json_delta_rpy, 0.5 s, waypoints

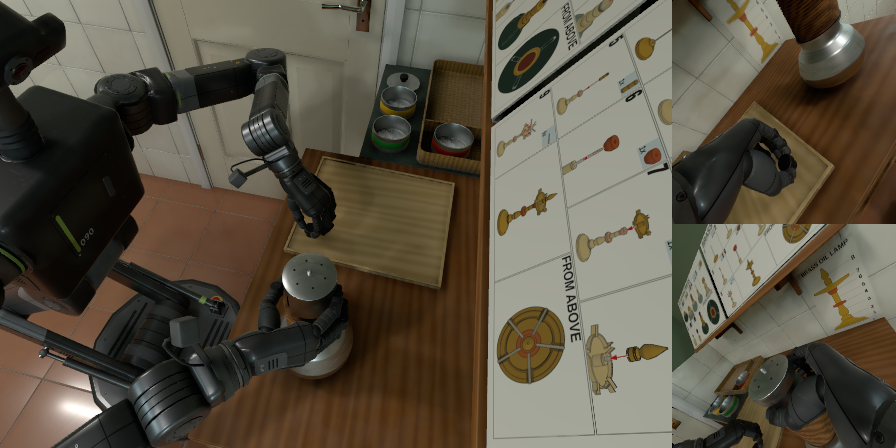R 542 -81 234, -2 97 -26, 100 2 0, 61, tips 15 9 124, 21 85 125, 4 86 125, -13 86 122, -28 89 109. L 463 147 53, 0 0 -100, -93 37 0, 19, tips 15 -31 124, 21 -64 125, 4 -66 126, -13 -60 122, -28 -62 110. Base. Camera 643 -343 760, -14 58 -80, 97 26 2

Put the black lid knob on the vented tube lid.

{"right": {"position": {"x": 0.0, "y": 0.1, "z": -0.2}, "grip": 0.48, "thumb": {"thumb_x": 0.9, "thumb_y": 27.9, "thumb_z": -4.0}, "index": {"index_x": 0.0, "index_y": -15.1, "index_z": -1.0}, "middle": {"middle_x": 0.0, "middle_y": -8.1, "middle_z": -1.0}, "ring": {"ring_x": 0.7, "ring_y": -4.6, "ring_z": -0.1}, "little": {"little_x": -0.2, "little_y": 0.4, "little_z": -0.1}}, "left": {"position": {"x": 20.2, "y": -55.6, "z": 147.5}, "rotation": {"roll": -0.1, "pitch": 0.0, "yaw": 4.4}, "grip": 0.04, "thumb": {"thumb_x": 0.4, "thumb_y": -14.7, "thumb_z": -4.3}, "index": {"index_x": -0.3, "index_y": 8.2, "index_z": -2.1}, "middle": {"middle_x": 0.5, "middle_y": 7.4, "middle_z": -2.4}, "ring": {"ring_x": 0.0, "ring_y": 0.1, "ring_z": 0.0}, "little": {"little_x": 0.1, "little_y": 0.0, "little_z": 0.0}}}
